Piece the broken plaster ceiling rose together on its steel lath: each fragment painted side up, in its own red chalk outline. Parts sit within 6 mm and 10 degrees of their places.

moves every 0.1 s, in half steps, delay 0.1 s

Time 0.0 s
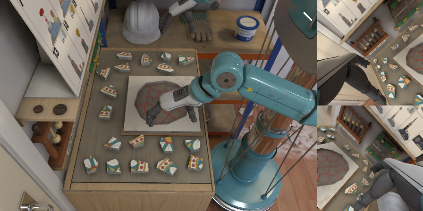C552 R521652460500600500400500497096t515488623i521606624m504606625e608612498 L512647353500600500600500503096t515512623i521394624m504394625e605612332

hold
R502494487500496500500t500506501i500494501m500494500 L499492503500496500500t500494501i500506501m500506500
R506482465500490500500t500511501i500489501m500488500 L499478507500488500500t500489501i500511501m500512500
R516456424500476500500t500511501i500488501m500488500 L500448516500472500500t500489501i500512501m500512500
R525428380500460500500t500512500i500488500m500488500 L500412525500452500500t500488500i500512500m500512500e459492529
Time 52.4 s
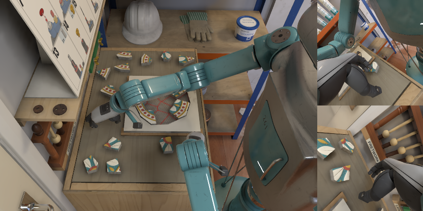C552 R456693378493595532403500478060t515509624i521584625m504584625e536669415 L531690347500600500481500402060t515491624i521416626m504416625e543666260

R481506374513444507500
R482508376511446508500e486462444
R484510389509452509500e481450456
R486512423506466506500e487458471
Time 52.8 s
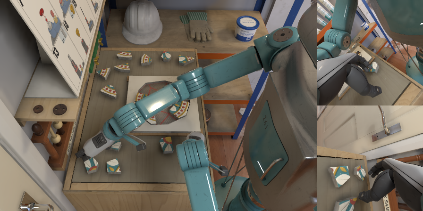C552 R451694351476590535419501441060t515509624i521584625m504584625e533662401 L531690347500600500481500402060t515491624i521416626m504416625e543666260

R492514459502480504500e493476483
R496508484e498490496
R498502496
hold
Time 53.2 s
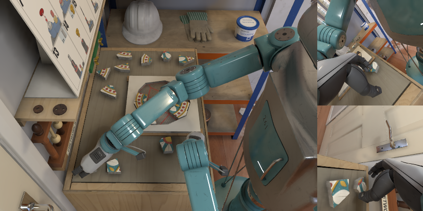C552 R449696343469589534427501431060t515509624i521584625m504584625e531656396 L531690347500600500481500402060t515491624i521416626m504416625e543666260

hold
R496518509498498501500t500504500i500497500m500497500
R490536515t500505500i500495500m500495500e499502514
R487542518t500505500m500495500e497494511
R487532514t500504500i500495500m500495500e497492504
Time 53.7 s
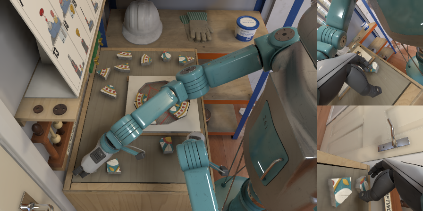C552 R448700344468589533428500431055t515512624i521582625m504582625e530657397 L531690347500600500481500402060t515491624i521416626m504416625e543666260

R492518506t500504500i500495500m500495500e498494501
Rt500504500i500495500m500495500e496492502
Rt500504500i500495500m500495500
Rt500504500i500495500m500495500
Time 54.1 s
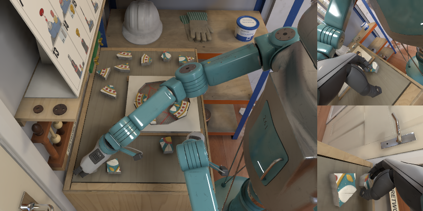C552 R446704346468589533428500431044t515516624i521576625m504575625e530655398 L531690347500600500481500402060t515491624i521416626m504416625e543666260

Rt500504500i500495500m500495500e497490504
Rt500499500i500499500m500495500
Rt500499500m500495500
Rm500495500e497492504
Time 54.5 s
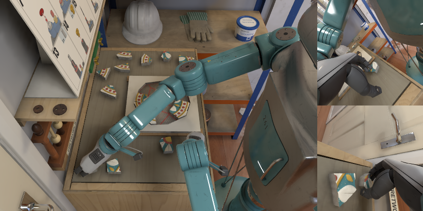C552 R446704346468589533428500431038t515518625i521573626m504569625e529653398 L531690347500600500481500402060t515491624i521416626m504416625e543666260

Rt500502500i500498500m499500500
Rt500507499i500496499m500500499
hold
Rm500498499
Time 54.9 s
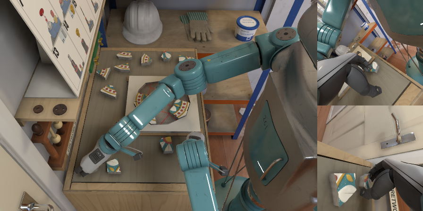C552 R447704346468589533428500431037t515518625i521572626m504568625e529652399 L531690347500600500481500402060t515491624i521416626m504416625e543666260

Ri500496500
R502496499t501506499
R510474490i500495499
R518454486t501507499
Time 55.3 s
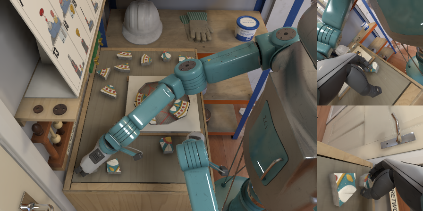C552 R447704346468589533428500431036t515519624i521572626m504568625e529652399 L531690347500600500481500402060t515491624i521416626m504416625e543666260

R521456500500496500500
R522470524500492500500
R538482559499484498500t500508499
R559490589499476498500t500509499i500495499m500497499
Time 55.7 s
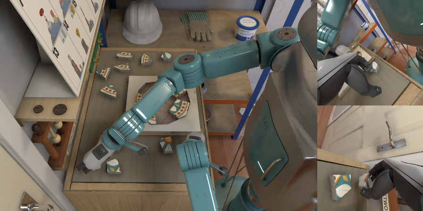C552 R451696346467589532430500429036t515519624i521571625m504568625e528651406 L531690347500600500481500402060t515491624i521416626m504416625e543666260

R571494607500470500500
R574496610502468499500i500494499
R574500610501468497500
R572502609501470497500
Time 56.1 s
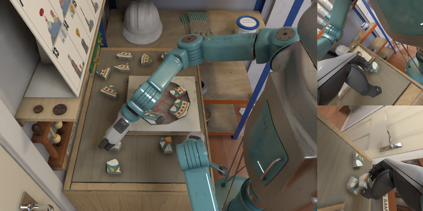C552 R465694367461589524446499416035t515519624i521571625m504567625e534653437 L531690347500600500481500402060t515491624i521416626m504416625e543666260

R573502611499470498500
R573502611499468498500
R573500611500468500500
R573502611502470499500
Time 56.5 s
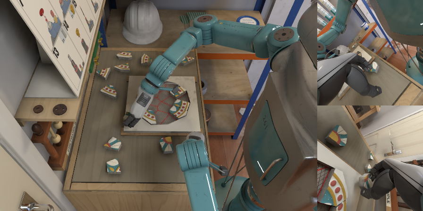C552 R481694390457589515466499406035t515519624i521571625m504567625e551650463 L531690347500600500481500402060t515491624i521416626m504416625e543666260

R569502608501470497500
R563504600499472498500
R546508573500480500500
R526510545500488500500
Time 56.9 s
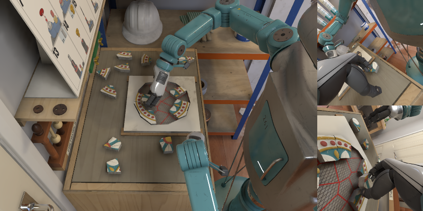C552 R496694412455589505488500401035t515519624i521571625m504567625e572642479 L531690347500600500481500402060t515491624i521416626m504416625e543666260

R510508519 L500500500
hold
R498500501
hold
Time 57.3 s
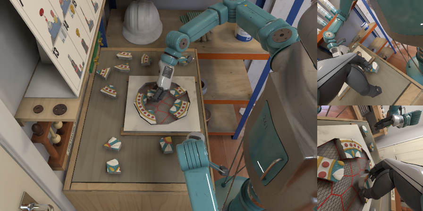C552 R500696417454589503493500400035t515519624i521571625m504567625e577640481 L531690347500600500481500402060t515491624i521416626m504416625e543666260

hold
hold
R500502496500510500500
R498506492500520500500
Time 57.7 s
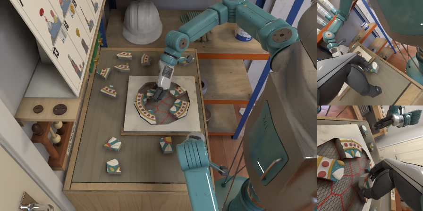C552 R499696417455589503493500400035t515519624i521571625m504567625e577640481 L531690347500600500481500402060t515491624i521416626m504416625e543666260

R499512494500516500500
R501516497
R501520502
R501522502
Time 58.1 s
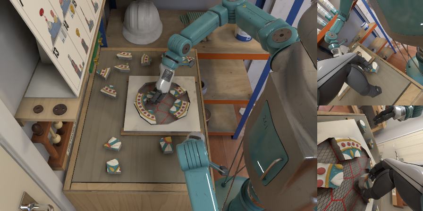C552 R499698416455589507483500401035t515519624i521571625m504567625e577641481 L531690347500600500481500402060t515491624i521416626m504416625e543666260

R500520500t502509499m501497500
R500514500
R500508500
hold
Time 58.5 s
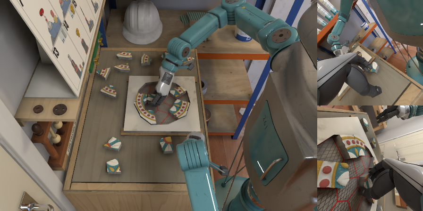C552 R499702417455589507483500401035t516519624i521571625m505567626e577642480 L531690347500600500481500402060t515491624i521416626m504416625e543666260

hold
Rt500507499i499496499m500498499
Rt500502500i500499500m500499500
Rt500499500i500501500m500501500
Rt500499500i500501500m500501500
Rt500498500i500502500m500502500
Rt500498500i500503500m500503500
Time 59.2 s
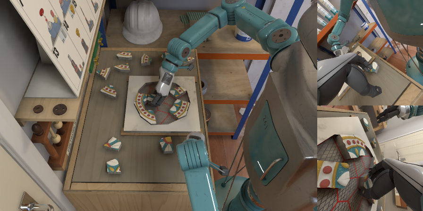C552 R499702417455589507483500401038t515517625i521572625m505568626e577642480 L531690347500600500481500402060t515491624i521416626m504416625e543666260

Rt500495500i500506500m500507500
Rt500490500i500510500m500515500
Rt500490500i500511500m500515500
Rt500494500
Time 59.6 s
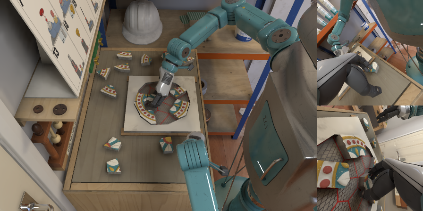C552 R499702417455589507483500401050t515512625i521579625m505576626e577642480 L531690347500600500481500402060t515491624i521416626m504416625e543666260

hold
hold
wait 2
R500496500
R500480500
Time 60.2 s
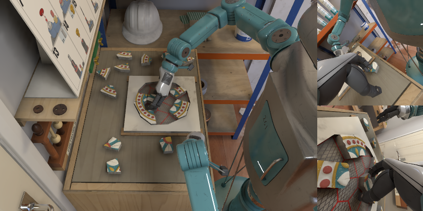C552 R499702417455589507483500401065t515506625i521586625m505586626e577642480 L531690347500600500481500402060t515491624i521416626m504416625e543666260

R498462501
R484460504501502497500
R464468510499506494500
R429482520498510488500e450504479
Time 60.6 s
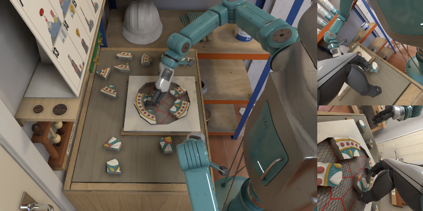C552 R498696417456589508483500401065t515506625i521586625m505586626e576641481 L531690347500600500481500402060t515491624i521416626m504416625e543666260

R395492529497514481500
R374496535496516480500
R372500536494518480500
R387500531496516484500
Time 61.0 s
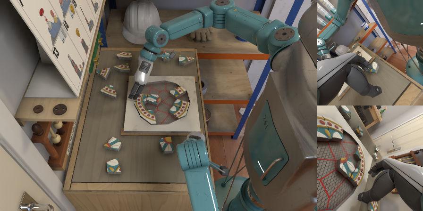C552 R478694423468594509474500403065t515506625i521586625m505586626e561643473 L531690347500600500481500402060t515491624i521416626m504416625e543666260

R405502526497514486500
R419506523496512488500
R440512519498510492500
R459514513500506496500
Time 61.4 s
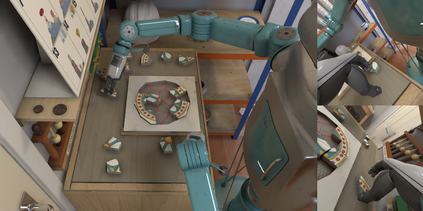C552 R458694429480598507464499407065t515506625i521586625m505586626e543645456 L531690347500600500481500402060t515491624i521416626m504416625e543666260

hold
R495504503
hold
R500502500500502500500
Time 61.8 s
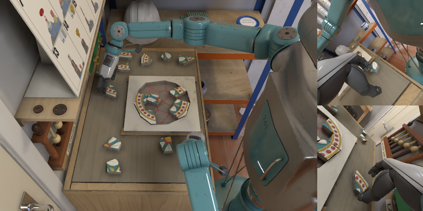C552 R452696431482598507462500408065t515506625i521586625m505586626e537644449 L531690347500600500481500402060t515491624i521416626m504416625e543666260

hold
hold
hold
Re497488504
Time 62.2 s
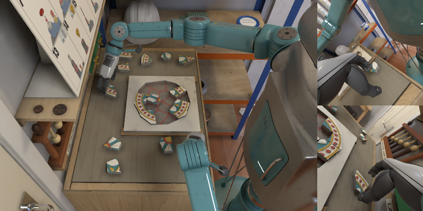C552 R452696431483598507461500408065t515506625i521586625m505586626e537644449 L531690347500600500481500402060t515491624i521416626m504416625e543666260

Re497478506
R498498501
Re498482501
Re498478501
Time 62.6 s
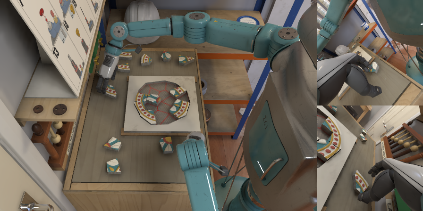C552 R452696431482598507461500408065t515506625i521586625m505586626e537642450 L531690347500600500481500402060t515491624i521416626m504416625e543666260

hold
hold
Re497492499
hold
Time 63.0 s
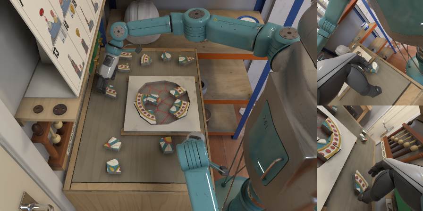C552 R452696431483598507461500408065t515506625i521586625m505586626e537639450 L531690347500600500481500402060t515491624i521416626m504416625e543666260

hold
hold
R500518500t500503500i500497500m500496500
R502534499502498499500t500505500i500495500m500495500
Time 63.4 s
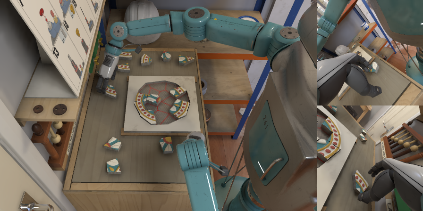C552 R452696431482598507461500408065t515506625i521586625m505586626e537638450 L531690347500600500481500402060t515491624i521416626m504416625e543666260

R502536499i500495500m500495500
R500530500t500504500i500495500m500495500
R500516500t500504500i500495500m500495500
R500506500t500504500i500495500m500494500
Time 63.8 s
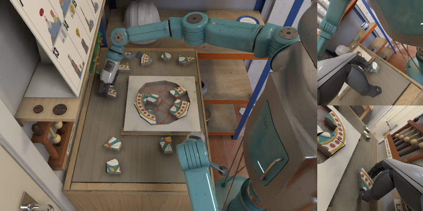C552 R452704431483598508462501408054t515511625i521580625m505580626e536641448 L531690347500600500481500402060t515491624i521416626m504416625e543666260

Rt500504500i500495500m499494500
Rt500504500i500495500m499494500
Rt500504500i500495500m500494500
Rt499500500i500499500m500499500
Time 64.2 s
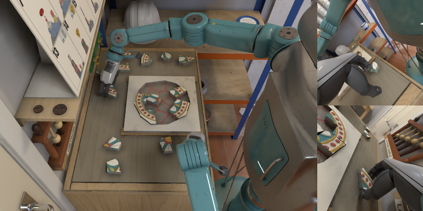C552 R452704431483598508462501408044t516515625i521575626m504573626e536642447 L531690347500600500481500402060t515491624i521416626m504416625e543666260

Rt500505499i500498499m500499499
Rt500509499i500496499m500498499
hold
Rt500509499i500494499m500496499
hold
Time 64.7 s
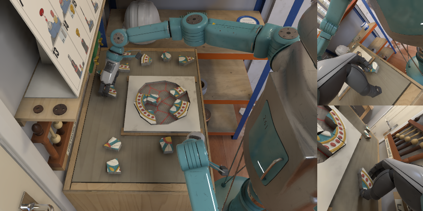C552 R452704431483598508462501408042t515516624i521574625m504573626e536642447 L531690347500600500481500402060t515491624i521416626m504416625e543666260

R500496500
R500474500
R500454500500502500500
R507452501500510500500
R514464501500520500500
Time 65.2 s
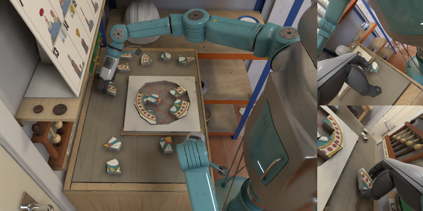C552 R452697431483598508461501408042t515516624i521574625m504573626e536639449 L531690347500600500481500402060t515491624i521416626m504416625e543666260

R522478504500532500500
R529492503500538500500e543468556
R530496502498540501500
R530498502498542501500
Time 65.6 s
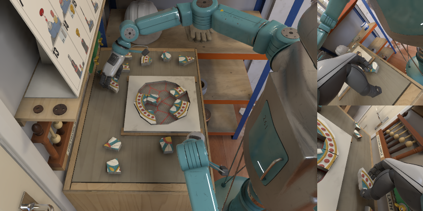C552 R458694432485598513440501420042t515516624i521573625m504573625e544633460 L531690347500600500481500402060t515491624i521416626m504416625e543666260

R532498501497544499500
R532500501499544498500
R532500501499546498500
R533500503499548498500
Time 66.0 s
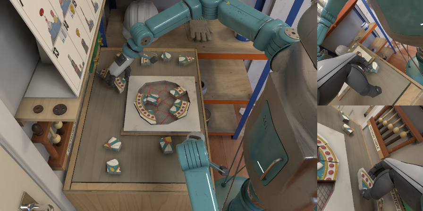C552 R465694432490598516418501443042t515516624i521573625m504573625e551627467 L531690347500600500481500402060t515491624i521416626m504416625e543666260

R543500504500560500500e520502516
R551500507500572500500t502509499
R555498509500582500500
R558498510501588502500
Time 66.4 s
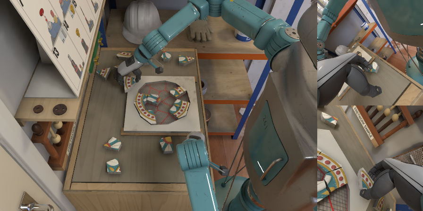C552 R475694433499598519401501487042t516516625i521573625m504572625e556626471 L531690347500600500481500402060t515491624i521416626m504416625e543666260

R559500509501592502500
R562500510500592500500e476496481
R564500509499592498500e471492475
R565498511501592497500t499509499e470492473
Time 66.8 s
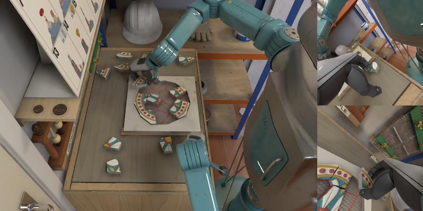C552 R489694435509598516414500551042t516516625i521574625m504572625e553627469 L531690347500600500481500402060t515491624i521416626m504416625e543666260

R564502509501590497500e474500477
R562504510501588497500e478508480
R548508509501568497500e486510487
R530510505501544497500e491502491
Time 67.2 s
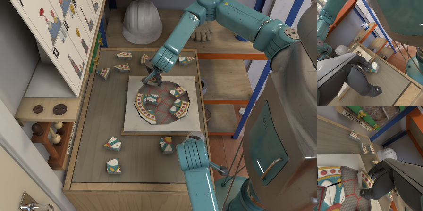C552 R502694437517598507462500592042t516516625i521573625m504572625e549627465 L531690347500600500481500402060t515491624i521416626m504416625e543666260

R516508500499522498500e494496494
hold
hold
hold
R498504501502502499500
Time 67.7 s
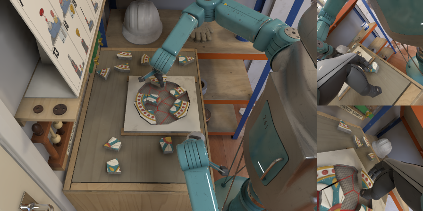C552 R505695437518598504475500597042t515516625i521573625m504572625e547627464 L531690347500600500481500402060t515491624i521416626m504416625e543666260

R499508503
R500512500505500502500
R501514497506500503500
R501516497509500504500
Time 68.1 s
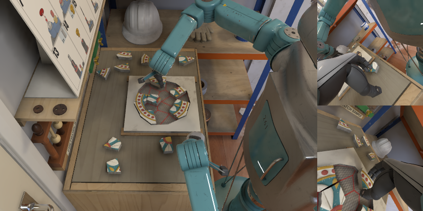C552 R505697437518598506476498597042t515516625i521573625m504572625e547628463 L531690347500600500481500402060t515491624i521416626m504416625e543666260

R502516499512500505500
R502516499512500505500
R502512499509500504500
R502508499
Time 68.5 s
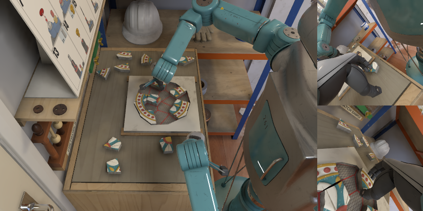C552 R505700437515598514476490597042t515516625i521573625m504572625e544630461 L531690347500600500481500402060t515491624i521416626m504416625e543666260

hold
R500500500
hold
Rt500506499i500496499m500497499 L498500501501502502500
R498500501t500502500i500499500m500499500 L494502506502510504500
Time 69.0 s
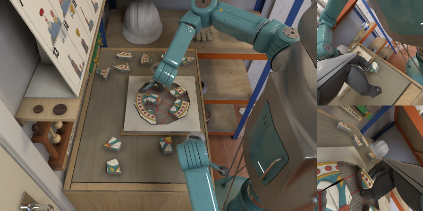C552 R505701437514598516476488596042t515516625i521573625m504572625e544631460 L531690347500600500481500402060t515491624i521416626m504416625e543666260

R499500503t500499500i500501500m500501500 L486502512503524505500
Rt500499500i500502500m500502500 L472506524505550513500
R499496503t500499500i500502500m500502500 L458508536509572520500
R498480501t500498500i500503500m500503500e500480500 L448510543514586522500
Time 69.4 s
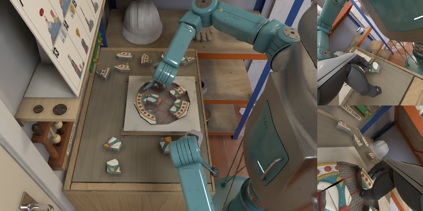C552 R505701438514598516476488596045t515514625i521575625m504574626e544631460 L528691350495600503462501408060t515491624i521416626m504416625e541665265

R499466503t500495500i500506500m500507500e499464498 L445512545518590520500
R492464511t500495500i500507500m500508500e504468503 L446514543521588518500
R478472527498502501500t500498500 L448514539524582515500
R453484557496504505500 L461514530518560508500
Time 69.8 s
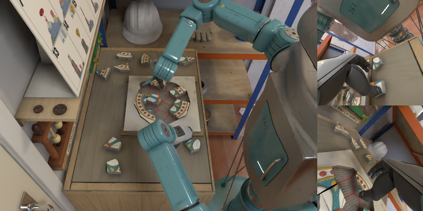C552 R504696439514598516476488596055t515511625i521580625m504580626e544625460 L516693360489597522414501449060t515491624i521416626m504416625e534661282

R431492582492504506500 L477516517510536506500
R420496597491506509500 L489510506505516504500
R416498601490506510500 L496504500
R416500601491506509500
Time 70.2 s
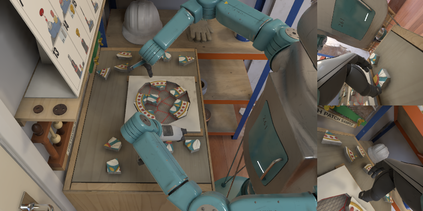C552 R491693454511599510480492598057t515510625i521583625m504583626e548625464 L511696365494594534402501479060t515491624i521416626m504416625e533658294

R415502604492506511500
R418504601492504511500
R424508591494504510500
R444514566496504509500
